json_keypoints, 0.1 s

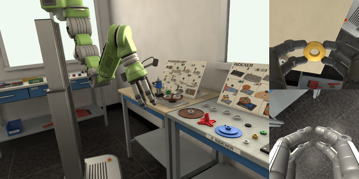R 315 -696 239, 29 -22 -93, -36 -93 10, 4, tips 18 -10 147, 18 10 147, -18 10 147, -18 -10 147. L 461 297 102, 0 1 -100, -88 -47 0, 28, tips 18 23 130, 18 -21 130, -18 -21 130, -18 23 130. Base. Camera 153 -1280 455, 19 95 -26, 97 -21 -8
{"right": {"points": [280.6, -670.5, 351.4, 319.6, -685.3, 238.2, 310.8, -707.6, 240.7], "thumb": [18.4, -9.9, 146.7], "index": [18.4, 10.3, 147.0], "middle": [-18.4, 10.3, 147.0], "ring": [-18.4, -9.9, 146.9]}, "left": {"points": [461.1, 296.3, 221.5, 439.6, 286.2, 101.5, 481.8, 308.4, 101.5], "thumb": [18.3, 22.8, 130.2], "index": [18.4, -20.9, 130.0], "middle": [-18.4, -20.7, 130.2], "ring": [-18.4, 22.7, 130.3]}, "base": [0.0, 0.0, 0.000]}

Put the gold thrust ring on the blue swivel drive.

{"right": {"points": [280.6, -670.7, 350.9, 319.6, -685.4, 237.8, 310.8, -707.7, 240.2], "thumb": [18.4, -10.1, 146.5], "index": [18.4, 9.9, 146.4], "middle": [-18.4, 9.9, 146.4], "ring": [-18.4, -9.8, 147.0]}, "left": {"points": [486.6, 251.4, 241.2, 470.1, 245.0, 121.3, 500.9, 256.5, 121.0], "thumb": [18.3, 16.9, 127.4], "index": [18.4, -10.1, 125.3], "middle": [-18.4, -10.1, 125.5], "ring": [-18.4, 10.8, 125.4]}, "base": [0.0, 0.1, 0.000]}
